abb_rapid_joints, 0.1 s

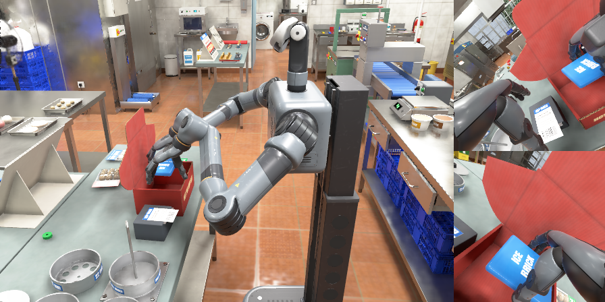R joints 36 59 -52 125 28 -79 73, 548 -155 168, 1 0 -100, 100 -8 1, 85, tips 17 -5 124, 28 97 125, 6 97 125, -17 97 121. L joints 43 42 -53 132 27 -100 75, 492 47 226, 0 0 -100, -100 0 0, 96, tips 17 13 122, 29 -106 123, 6 -107 125, -18 -107 121. Torso joints 697. Base. Camera 252 1158 852, 2 -90 -43, -100 -2 -2
T_ROB_R: MoveAbsJ [36.0,59.4,-51.6,125.5,28.5,-79.5,73.2], vmax, fine, tool0;
T_ROB_R: g_MoveTo 85.4;
T_ROB_R: Set_thumb [16.7,-5.2,123.8];
T_ROB_R: Set_index [28.1,96.7,125.0];
T_ROB_R: Set_middle [5.6,96.7,124.8];
T_ROB_R: Set_ring [-17.0,96.7,121.3];
T_ROB_L: MoveAbsJ [42.9,42.4,-53.0,131.9,26.6,-100.4,75.4], vmax, fine, tool0;
T_ROB_L: g_MoveTo 96.0;
T_ROB_L: Set_thumb [16.9,12.6,122.0];
T_ROB_L: Set_index [29.1,-106.0,123.5];
T_ROB_L: Set_middle [5.6,-106.9,124.6];
T_ROB_L: Set_ring [-18.0,-107.0,121.0];
Set_torso [696.9];
Set_base [0.0,0.0,0.0];

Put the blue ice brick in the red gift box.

T_ROB_R: MoveAbsJ [35.6,59.4,-51.7,125.3,28.1,-79.1,73.3], vmax, fine, tool0;
T_ROB_R: g_MoveTo 70.7;
T_ROB_R: Set_thumb [16.9,14.9,125.9];
T_ROB_R: Set_index [28.2,87.1,126.2];
T_ROB_R: Set_middle [5.6,88.7,124.9];
T_ROB_R: Set_ring [-17.0,93.5,121.1];
T_ROB_L: MoveAbsJ [42.9,42.4,-53.0,131.9,26.6,-100.5,75.4], vmax, fine, tool0;
